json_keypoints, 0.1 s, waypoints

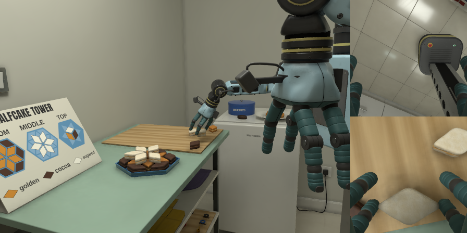R 318 -611 73, 37 -32 -87, -65 -76 0, 69, tips 19 -42 131, 19 43 132, -19 45 131, -19 -45 131. L 360 336 271, 0 0 -100, 0 -100 0, 112, tips 19 66 131, 19 -66 131, -19 -66 131, -19 66 131. Base. Camera 569 688 419, -10 -97 -21, -99 11 -4
{"right": {"points": [274.2, -572.6, 178.1, 347.2, -576.8, 73.1, 289.3, -644.5, 73.3], "thumb": [18.6, -42.5, 131.2], "index": [18.6, 42.8, 131.5], "middle": [-18.6, 44.8, 131.3], "ring": [-18.6, -44.7, 131.3]}, "left": {"points": [360.1, 336.1, 390.6, 359.9, 270.4, 270.5, 359.8, 402.1, 270.7], "thumb": [18.6, 66.1, 131.0], "index": [18.6, -66.1, 131.0], "middle": [-18.6, -66.1, 131.0], "ring": [-18.6, 66.1, 131.0]}, "base": [0.0, 0.0, 0.000]}

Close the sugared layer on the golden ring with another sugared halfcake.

{"right": {"points": [276.9, -568.8, 185.4, 350.3, -573.5, 80.4, 291.3, -641.1, 80.6], "thumb": [18.6, -42.7, 131.2], "index": [18.6, 43.2, 131.5], "middle": [-18.6, 39.7, 130.3], "ring": [-18.6, -40.7, 130.3]}, "left": {"points": [359.7, 336.6, 390.6, 359.7, 270.8, 270.5, 359.6, 402.5, 270.6]}, "base": [-0.2, 1.0, 0.000]}
